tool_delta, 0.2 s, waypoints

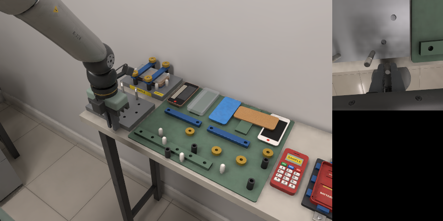R -175 561 585, 0 100 0, 82 0 -57, 10. Base. Camera 1439, -2 66 75, 100 4 0

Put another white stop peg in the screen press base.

R500500491500500500490 B500500500
